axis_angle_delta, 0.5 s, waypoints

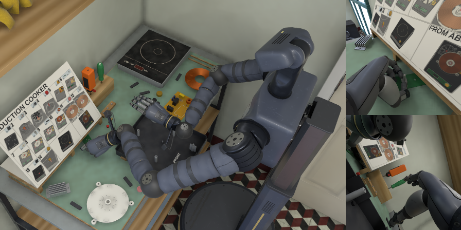R 550 35 940, 79 -36 -50, 61 36 71, 96, tips 15 -12 123, 21 106 124, 4 106 125, -13 107 122, -28 104 102. L 685 253 835, 56 -21 -80, -36 -93 0, 3, tips 18 -33 106, 18 -58 108, 6 -44 63, -10 -42 56, -22 -42 51. Base. Camera 26 934 2253, 24 -57 -79, -87 -48 8

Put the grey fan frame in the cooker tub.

right position: 0.0 0.0 0.0; thumb: 0.0 0.0 0.0; index: 0.0 0.0 0.0; middle: 0.0 0.0 0.0; ring: 0.0 0.0 0.0
left position: 0.3 -0.4 0.0; rotation: 0.16 -0.05 -0.99 12.0; gripper: 0.0; thumb: 0.0 -0.4 -0.2; index: 0.1 0.6 -0.3; middle: 0.0 -0.1 -0.1; ring: -0.1 -0.1 -0.1; little: 0.0 0.0 0.0
base: 0.0 0.0 0.0
